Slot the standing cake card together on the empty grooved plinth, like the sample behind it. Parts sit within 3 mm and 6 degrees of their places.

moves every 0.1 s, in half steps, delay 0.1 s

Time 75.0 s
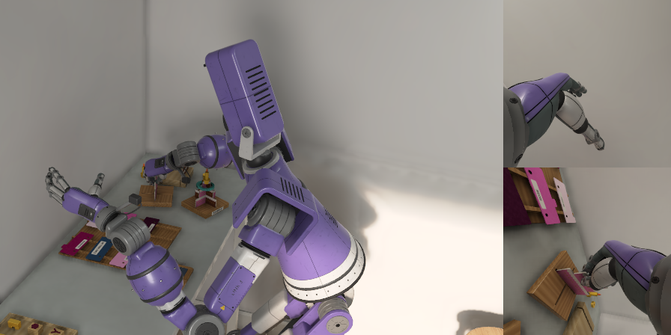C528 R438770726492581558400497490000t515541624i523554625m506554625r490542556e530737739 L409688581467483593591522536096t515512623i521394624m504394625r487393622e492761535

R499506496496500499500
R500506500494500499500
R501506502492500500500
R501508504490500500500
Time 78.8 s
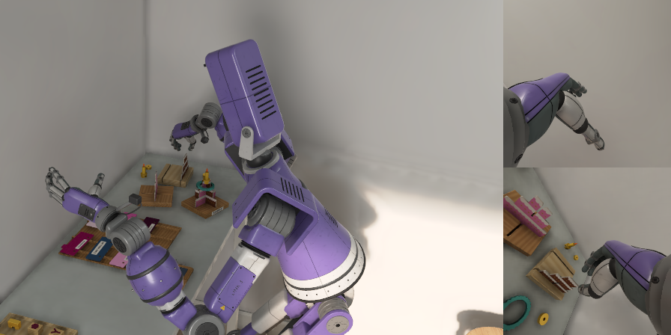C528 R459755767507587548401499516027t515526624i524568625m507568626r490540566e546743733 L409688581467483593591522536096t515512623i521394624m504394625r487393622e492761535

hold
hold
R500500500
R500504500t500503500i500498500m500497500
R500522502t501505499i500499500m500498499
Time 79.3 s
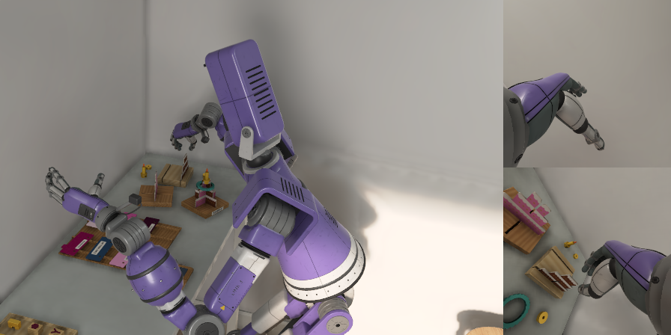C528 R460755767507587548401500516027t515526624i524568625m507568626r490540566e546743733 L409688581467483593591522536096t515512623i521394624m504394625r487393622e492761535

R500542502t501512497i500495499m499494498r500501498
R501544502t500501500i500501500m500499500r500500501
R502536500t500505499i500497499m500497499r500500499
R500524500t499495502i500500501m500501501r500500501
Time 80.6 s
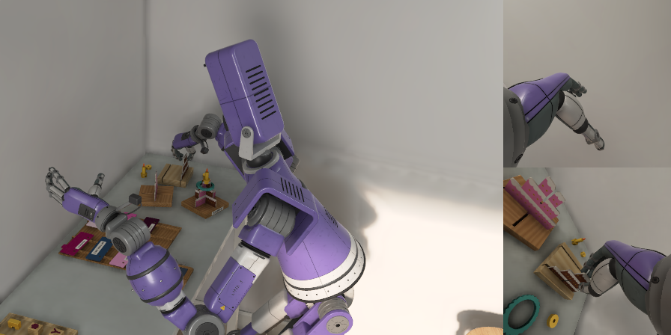C528 R460766767507587548401500516016t515531624i524562626m506562625r490540566e549747729 L409688581467483593591522536096t515512623i521394624m504394625r487393622e492761535

Rt500504500i500494500m500495500
Rt500504500i500493500m500495500
Rt500504500i500494499m500495500
Rt500504500m500495500
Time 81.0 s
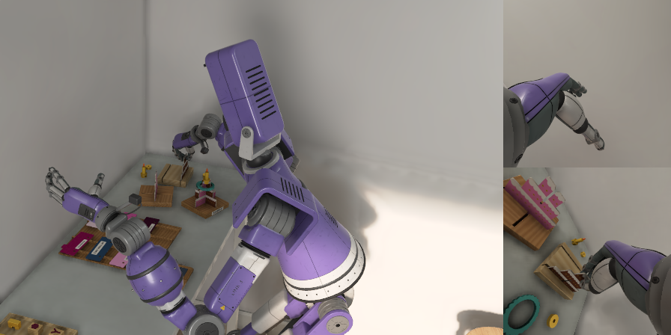C528 R460766767507587548401500516004t515536624i524555626m506555626r490540566e549747729 L409688581467483593591522536096t515512623i521394624m504394625r487393622e492761535

Rt500502499i499497499m500499499
Rt501509497i498495498m500497498r500500498
Rt501515494i498492497m499495496r500500497
Rt502517493i498491496m499493496r500500497
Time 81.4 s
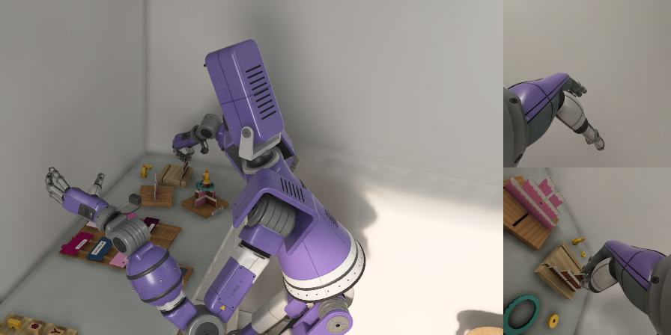C528 R460766767507587548401500516000t515538624i524552626m507553625r490540565e549747729 L409688581467483593591522536096t515512623i521394624m504394625r487393622e492761535

Ri498490497r500500497
Rr500500497
Rt501515495i497490496r500500497
Rr500500497
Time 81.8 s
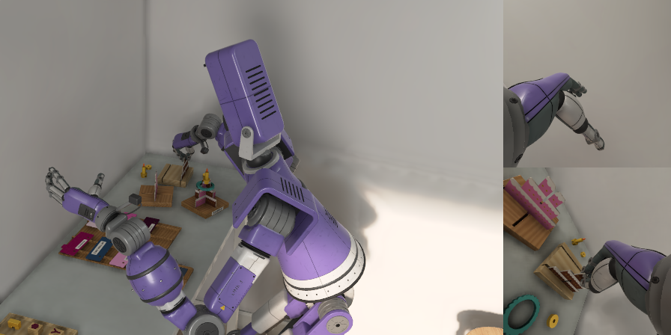C528 R460766767507587548401500516000t516539624i524552626m506552625r490540561e549747729 L409688581467483593591522536096t515512623i521394624m504394625r487393622e492761535

hold
R500498500t502516494r500501498
R500486500
R500472500
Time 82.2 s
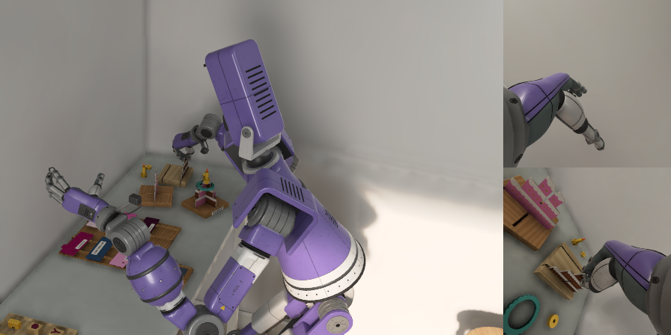C528 R460766767507587548401500516000t515538624i524551626m506552624r490541558e549747729 L409688581467483593591522536096t515512623i521394624m504394625r487393622e492761535

R502452500500494500500m500494497r500501499
R500438498500484500500
R499422496500468500500
R498412491500452500500r499501499
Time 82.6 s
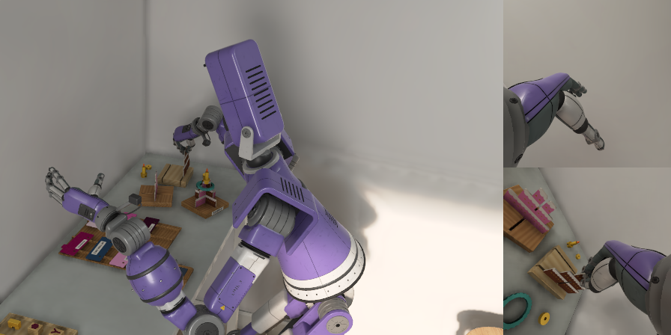C528 R460757767505587549401499511000t515539624i524551626m507552625r490542557e548744732 L409688581467483593591522536096t515512623i521394624m504394625r487393622e492761535

R494412482498444501500
R490416475498442501500
R483432467498442501500
R479446460500442502500
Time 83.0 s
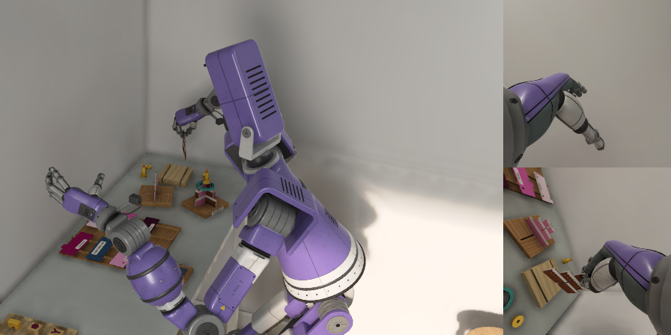C528 R458738764486588546404499473000t515539624i524551626m507552625r489543556e545737736 L409688581467483593591522536096t515512623i521394624m504394625r487393622e492761535

R475464453500442502500
R473478452498442501500
R473488452498442500500
R473496452498442500500
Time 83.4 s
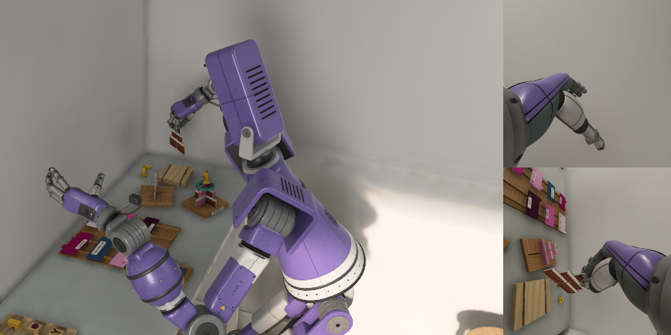C528 R452730754467588535424497435000t515539624i524551626m507552625r489543556e539733740 L409688581467483593591522536096t515512623i521394624m504394625r487393622e492761535

R471500450498440501500
R471504452498442501500
R471506452500442502500
R472510454500444502500
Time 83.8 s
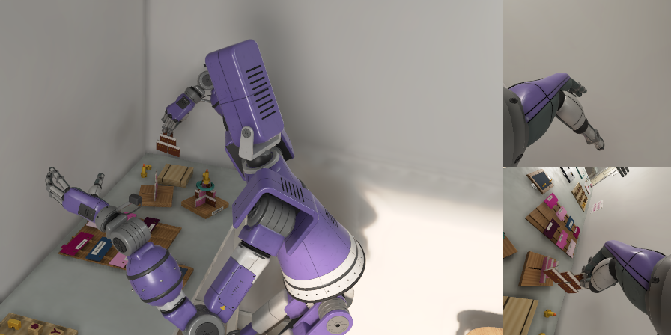C528 R446729743455588517458496409000t515539624i524551626m507552625r489543556e532728743 L409688581467483593591522536096t515512623i521394624m504394625r487393622e492761535

R473514458498448501500e468460513
R478520466498454501500e475462510
R484528473498462501500
R489530485500472500500
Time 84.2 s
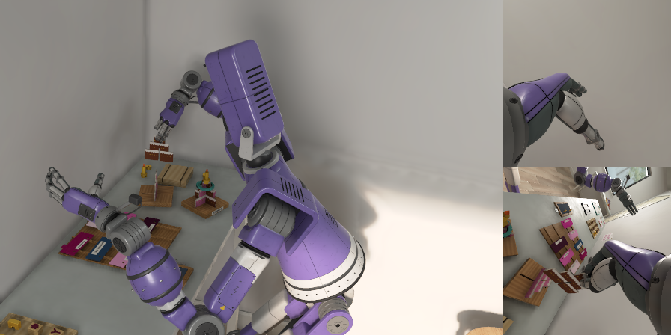C528 R440732733451587498495495400000t515539624i524551626m507552625r489543556e526720745 L409688581467483593591522536096t515512623i521394624m504394625r487393622e492761535

R496528493500484500500
R499522498
hold
hold
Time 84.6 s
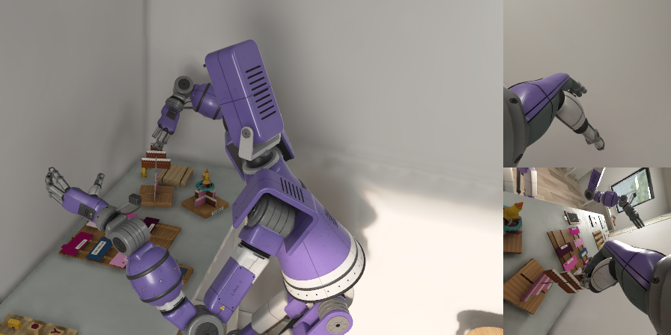C528 R439738731452587491509495401000t515539624i524551626m507552625r489543556e524718746 L409688581467483593591522536096t515512623i521394624m504394625r487393622e492761535

hold
R500502500499506498500
R498504500498510493500
R498506500
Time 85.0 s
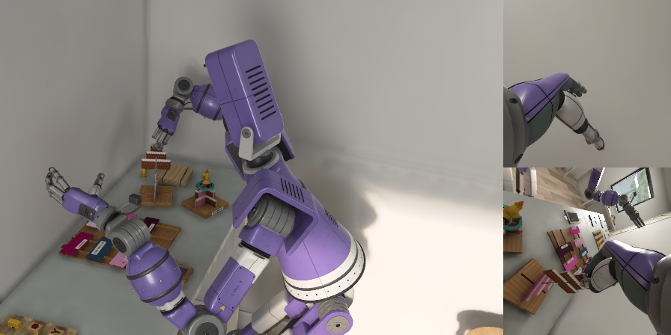C528 R439738731452587491507494400000t515539624i524551626m507552625r489543556e524718746 L409688581467483593591522536096t515512623i521394624m504394625r487393622e492761535

R498510500
R500512500
R500512500
R500514500
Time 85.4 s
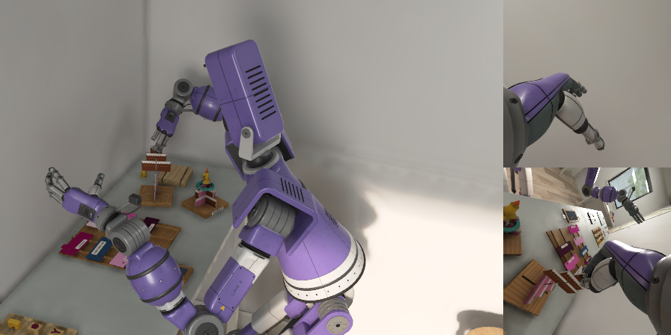C528 R438740730454588492504493400000t515539624i524551626m507552625r489543556e524718746 L409688581467483593591522536096t515512623i521394624m504394625r487393622e492761535

R500518500
R500520500t502517494m499494498
R500518500
R502512500
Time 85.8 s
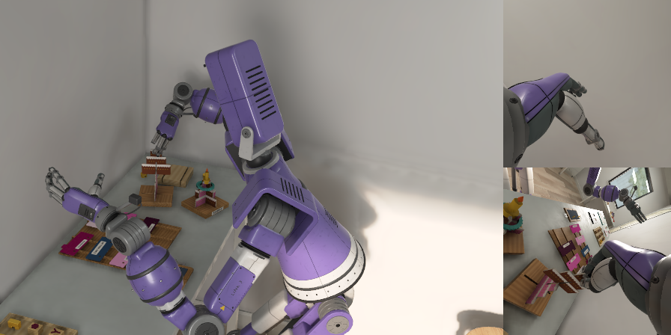C528 R438744730454588492504493400000t515539624i524551626m507552625r489543556e525720746 L409688581467483593591522536096t515512623i521394624m504394625r487393622e492761535

hold
hold
hold
R502506500499502504500
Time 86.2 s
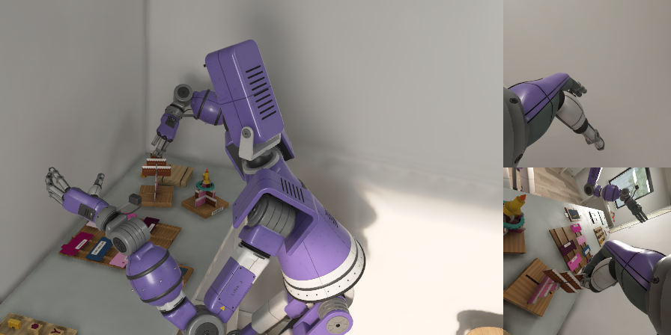C528 R439745730454588492504493400000t515539624i524551626m507552625r489543556e525720745 L409688581467483593591522536096t515512623i521394624m504394625r487393622e492761535

R504512501501504506500
R504516501
R502518500500502502500
R498520500
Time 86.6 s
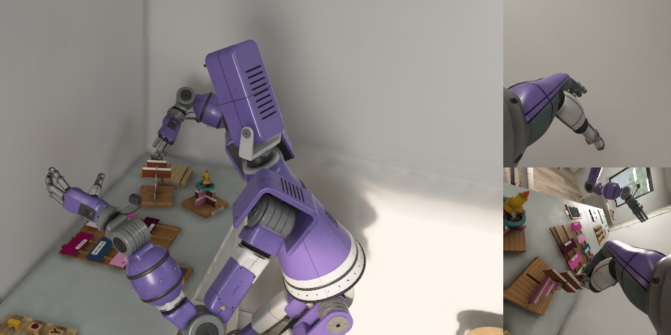C528 R439747731451587493503494400000t515539624i524551626m507552625r489543556e527723745 L409688581467483593591522536096t515512623i521394624m504394625r487393622e492761535

R498522500
R500524502
R500524502e506500499
R500522502
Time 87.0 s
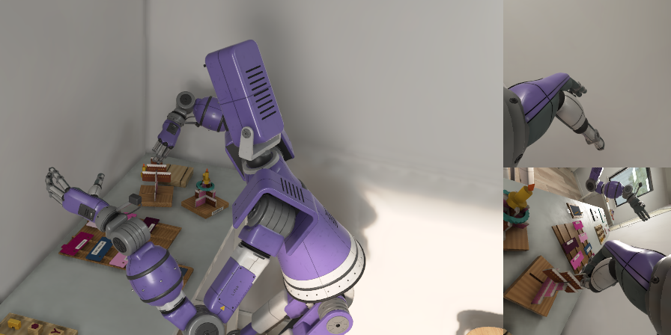C528 R439751731451587493502493400000t515539624i524551626m507552626r489543556e528725744 L409688581467483593591522536096t515512623i521394624m504394625r487393622e492761535

R500520500
R500518500
R500516500
Rt504517493i498492497m499493496
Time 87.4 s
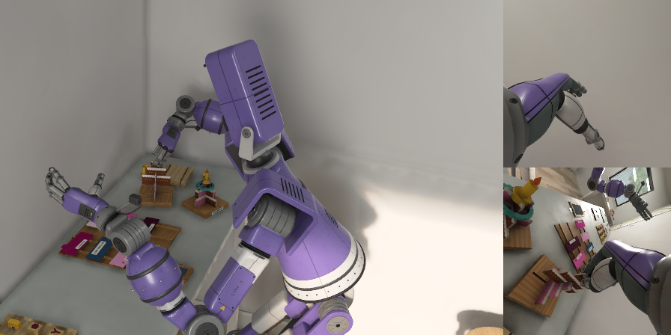C528 R439755730451587493502493400000t515539624i524551626m507552625r489543556e529725744 L409688581467483593591522536096t515512623i521394624m504394625r487393622e492761535

hold
hold
R500504500500498500500
R500508500
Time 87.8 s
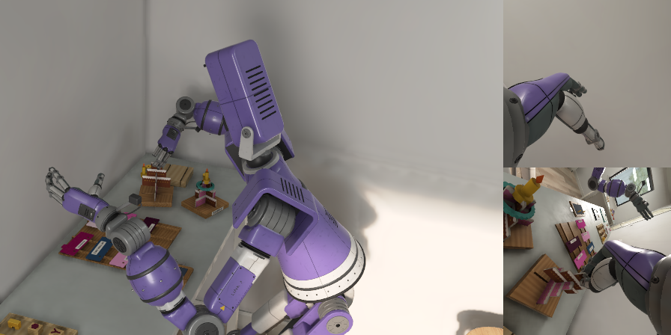C528 R439756731451587493502493400000t516539624i524552626m507552625r489543556e529725744 L409688581467483593591522536096t515512623i521394624m504394625r487393622e492761535

R498512500
R498516500
R498514500
R498512500
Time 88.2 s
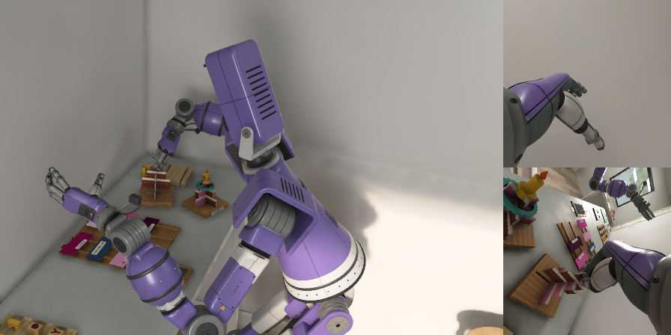C528 R439758730451587493503493400000t516539624i524552626m507552625r489543556e529725744 L409688581467483593591522536096t515512623i521394624m504394625r487393622e492761535

R498508500
hold
hold
hold
R502500500t501508497i499495498m499497498
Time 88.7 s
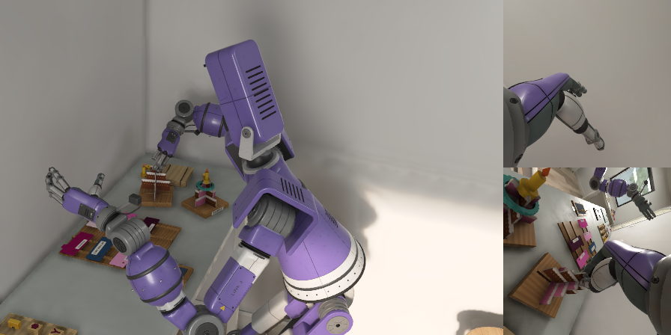C528 R439759730451587493503493400000t516539624i524552626m507552625r489543556e528726744 L409688581467483593591522536096t515512623i521394624m504394625r487393622e492761535

R504498499t499500500i500499500m500499500
R511498499504498501500t500499500i500501500m500501500
R516500500508496500500t500499500i500502500m500502500
R522506501508496500500t501499500i500503500m500502500
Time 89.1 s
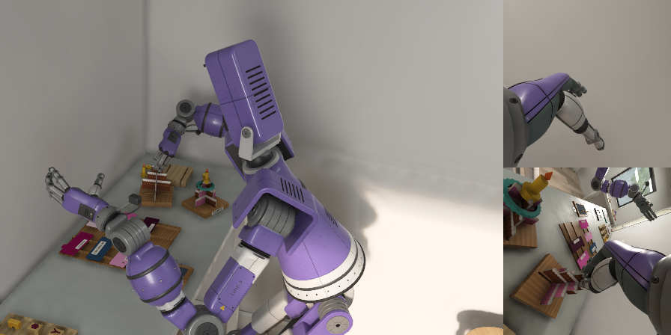C528 R440759730451587494504495400001t516537624i525553626m507554625r489543556e529726744 L409688581467483593591522536096t515512623i521394624m504394625r487393622e492761535

R522510501508498502500t500498500i500503500m500503500
R518516500t500493500i499510500m500508500r500499504
R512520501t499494500r501498506
R506524499t500497500i499506499r501497507
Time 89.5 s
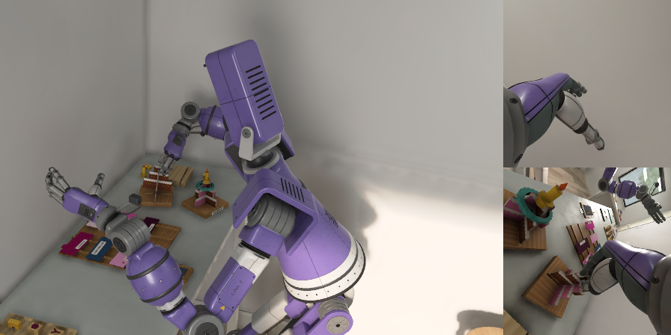C528 R444761731450587497505500400012t516533624i524560626m506559625r489542558e533729742 L409688581467483593591522536096t515512623i521394624m504394625r487393622e492761535

R500522500i500501499r500499505
R500516500r500500504
R500510500
R500506500t499500500
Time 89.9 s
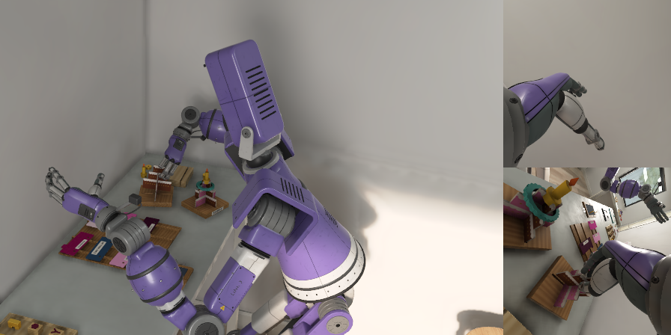C528 R445765731450587497505500400017t516531624i524563625m506562625r490540565e534731742 L409688581467483593591522536096t515512623i521394624m504394625r487393622e492761535

hold
hold
Rt500502500i500498500m500497500
Rt500505500i500496500m500495500
Ri500496500m500495500
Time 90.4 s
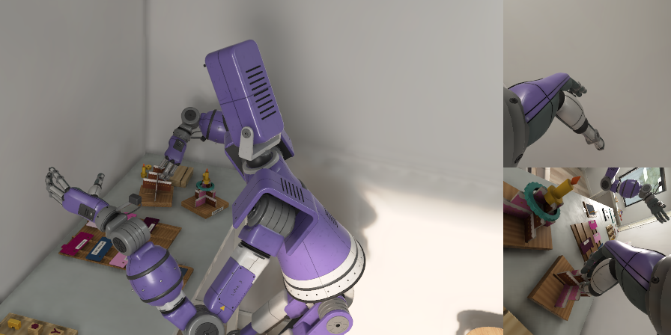C528 R445766731450587497505500400014t515532624i524562625m506561625r490541566e534731742 L409688581467483593591522536096t515512623i521394624m504394625r487393622e492761535

Rt500504500i500496500m500495500
Rt500504500i500496500m500495500
Rt500504500i500496500m500495500
Rt500504500i500495500m500495500
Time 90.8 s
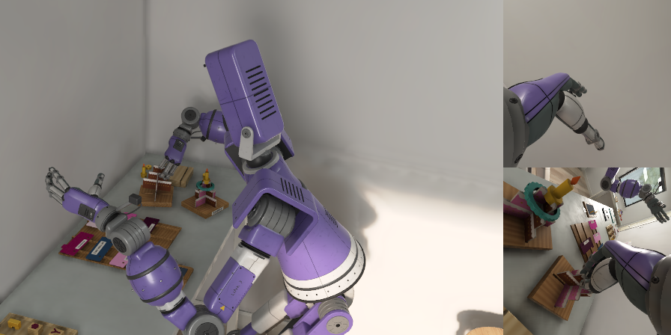C528 R445766731450587497505500400003t515537624i524556625m506554626r490541566e534731742 L409688581467483593591522536096t515512623i521394624m504394625r487393622e492761535

Rt500499500i500495500m500499500
Rt500505498i499498499m500497498
Rt502517493i498495497m499492495r500500498
Rt503527488i497492495m499488493r500500497
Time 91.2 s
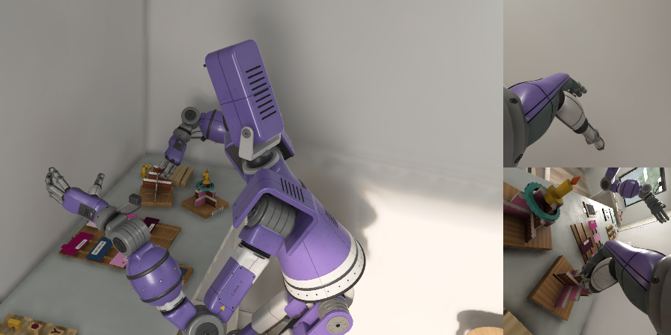C528 R445766731450587497505500400000t515538624i524553625m507553625r490541566e534731742 L409688581467483593591522536096t515512623i521394624m504394625r487393622e492761535

Rt504528487i497489495m498487493
Rt503526488i497488495r500500497
Rr500500497
hold
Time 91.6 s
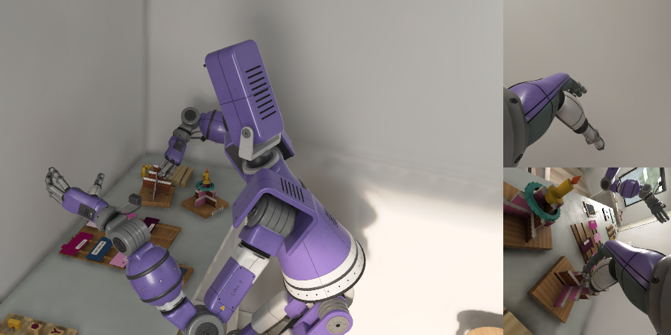C528 R445766731450587497505500400000t514540624i522554625m501551625r490541562e534731742 L409688581467483593591522536096t515512623i521394624m504394625r487393622e492761535

Ri498487494r500501497
hold
R500500500500498500500
R498502500499498496500t503526488r500501498e490484508
R496506501499498489500
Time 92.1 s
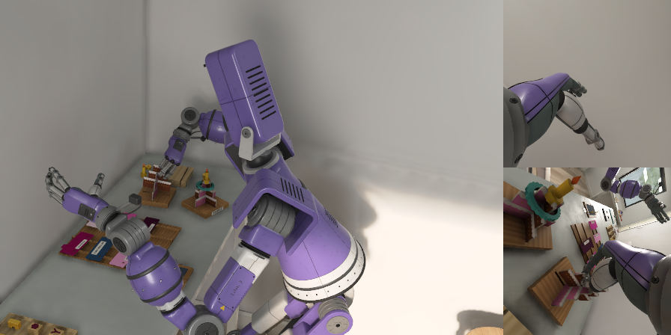C528 R445766731450587496506499400000t514540624i522554625m502551625r490542558e534731742 L409688581467483593591522536096t515512623i521394624m504394625r487393622e492761535

R493510502497496487500
R493512502499496487500
R496514501
R500516502t502525488m503488493r500501499
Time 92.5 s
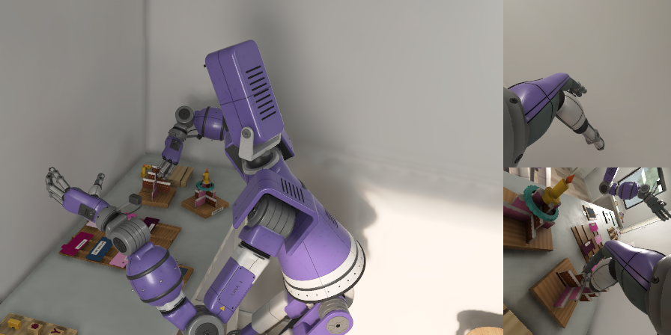C528 R444767731458591495508498400000t514540624i522554625m502551624r490542557e530726744 L409688581467483593591522536096t515512623i521394624m504394625r487393622e492761535

R500516500
R500516500t501525488m501489494
R500514500m497491495
R500516500
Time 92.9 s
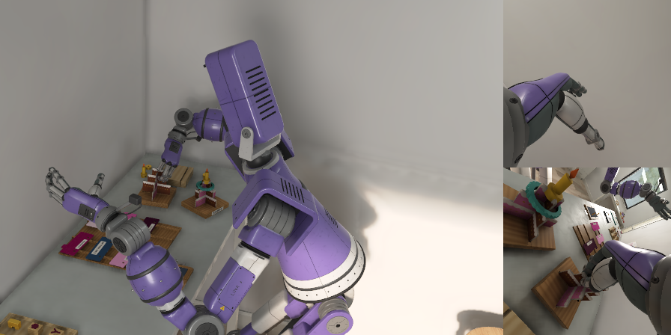C528 R444770731458591495508498400000t515541623i522554625m506552625r490543556e529726744 L409688581467483593591522536096t515512623i521394624m504394625r487393622e492761535

R502516500m499489494
R502520500499500498500
hold
R502498500500500498500
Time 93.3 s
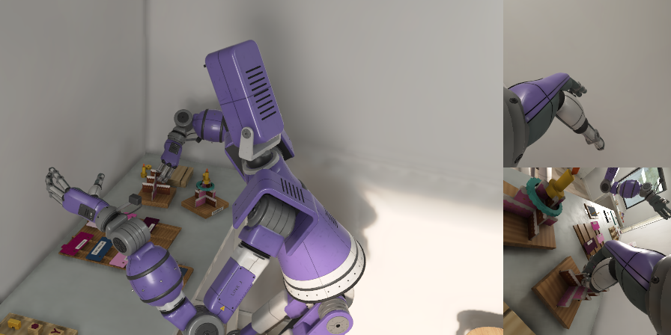C528 R443770731458590494508497400000t513541623i522554625m504552625r490543556e529726744 L410688581467483593591522536096t515512623i521394624m504394625r487393622e492761535

Rm501488494
hold
Rm502487493
hold
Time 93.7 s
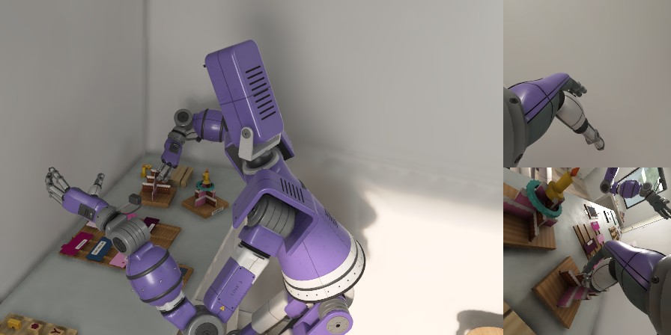C528 R444770731458591495508498400000t513541623i522554625m501552625r490543556e529726744 L409688581467483593591522536096t515512623i521394624m504394625r487393622e492761535

hold
hold
R502502500
hold
R502504499500502500500
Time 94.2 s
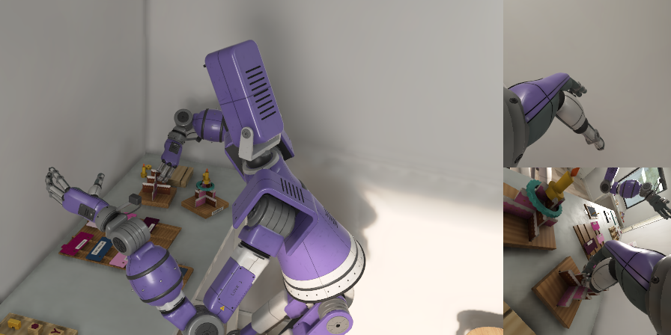C528 R444770731458591495508498400000t513541623i522554625m504552625r490543556e529726744 L409688581467483593591522536096t515512623i521394624m504394625r487393622e492761535

R502504499500506500500
R500504498500510500500
R501504496500512498500
R501504496499512498500
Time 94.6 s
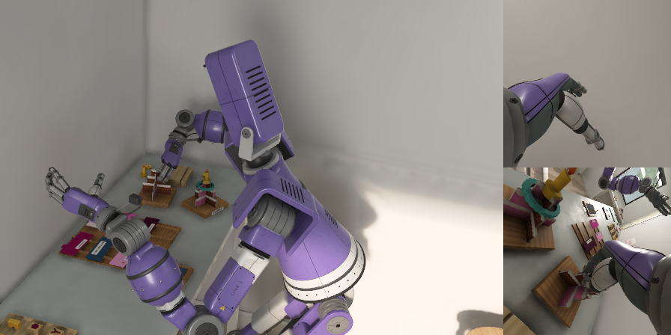C528 R444770731458591497503498400000t513541623i522553624m504552625r490543556e531727743 L409688581467483593591522536096t515512623i521394624m504394625r487393622e492761535

R501504496498512500500
R501504496500510500500
R500504498500508500500
R500504498500502500500
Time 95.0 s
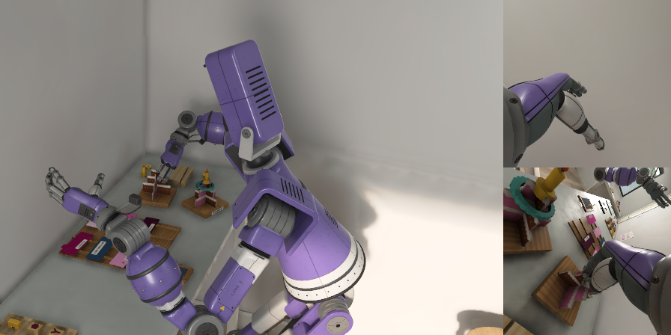C528 R444770730458591500495498400000t513540623i522553624m504552625r490543556e533729743 L409688581467483593591522536096t515512623i521394624m504394625r487393622e492761535

R502504500500494500500
R501504502500490500500
hold
hold
